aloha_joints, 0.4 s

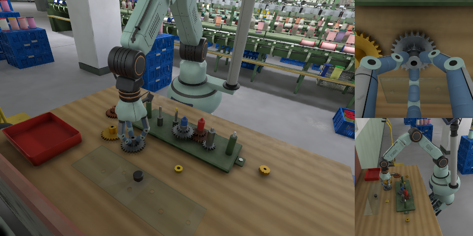R joints -10 29 94 -3 48 -49, 501 88 37, 0 0 -100, 49 87 -1, 18, tips 0 -17 146, 15 9 146, -15 9 146. Torso joints 227. Base. Camera 841 449 446, -72 -42 -55, -54 84 8
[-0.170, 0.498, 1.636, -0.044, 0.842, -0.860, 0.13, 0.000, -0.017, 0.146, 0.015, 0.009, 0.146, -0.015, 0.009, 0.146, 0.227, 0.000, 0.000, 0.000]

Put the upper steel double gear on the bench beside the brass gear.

[-0.170, 0.505, 1.636, -0.045, 0.835, -0.859, 0.14, 0.000, -0.019, 0.146, 0.017, 0.010, 0.146, -0.017, 0.010, 0.146, 0.227, 0.000, 0.000, 0.000]
